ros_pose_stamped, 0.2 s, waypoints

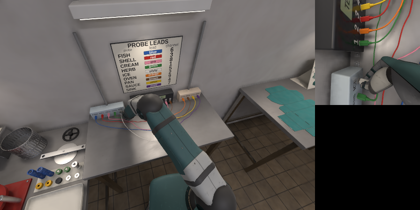R 626 446 893, 53 78 -32, 8 -42 -90, 0, tips 15 36 124, 16 57 126, 7 45 63. Base. Head 0 48. Camera 18 172 1661, 67 -1 -74, -1 -100 0
pose: {position: {x: 0.6256, y: 0.4463, z: 0.8934}, orientation: {x: -0.804, y: 0.118, z: -0.255, w: 0.524}}
gripper: {position: 0.0000}
thumb: {thumb_x: 0.0147, thumb_y: 0.0365, thumb_z: 0.1241}
index: {index_x: 0.0157, index_y: 0.0574, index_z: 0.1262}
middle: {middle_x: 0.0066, middle_y: 0.0448, middle_z: 0.0626}
base: {forward: 0.0000, left: 0.0000, turn_left: 0.000}
head: {pan: -0.009, tilt: 0.839}

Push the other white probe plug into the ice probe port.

pose: {position: {x: 0.6337, y: 0.4504, z: 0.8973}, orientation: {x: -0.802, y: 0.116, z: -0.259, w: 0.525}}
thumb: {thumb_x: 0.0196, thumb_y: 0.0690, thumb_z: 0.1083}
index: {index_x: 0.0234, index_y: 0.0223, index_z: 0.1072}
middle: {middle_x: 0.0066, middle_y: 0.0448, middle_z: 0.0627}
head: {pan: -0.009, tilt: 0.837}
